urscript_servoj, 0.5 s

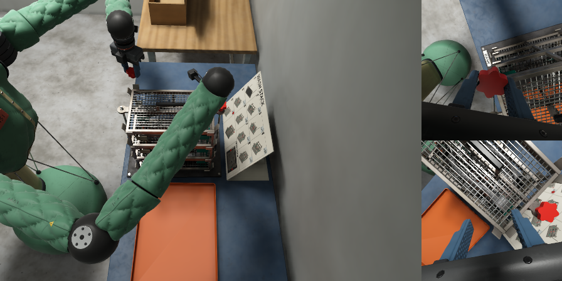R joints 96 32 -76 83 -69 101 -86, 841 -86 425, -19 26 -95, 62 78 9, 60. L joints 97 47 -76 125 -76 103 138, 594 148 387, 1 1 -100, 85 -53 0, 40. Torso joints 597. Base. Camera 784 -694 1221, 9 53 -85, 100 -8 5
servoj([1.6696, 0.5533, -1.3327, 1.4476, -1.2028, 1.7564, -1.5021]) # right
rq_move(116) # right
servoj([1.6899, 0.8275, -1.3267, 2.1813, -1.3268, 1.7960, 2.4012]) # left
rq_move(161) # left
set_torso([0.597])
set_base([0.000, 0.000, 0.0000])

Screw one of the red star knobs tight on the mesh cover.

servoj([1.7356, 0.4134, -1.4291, 1.3103, -1.3193, 1.7940, -2.1409]) # right
servoj([1.7752, 0.6235, -1.4083, 2.1810, -1.2847, 1.7015, 2.7520]) # left
rq_move(185) # left
set_torso([0.598])
set_base([0.000, 0.000, 0.0003])
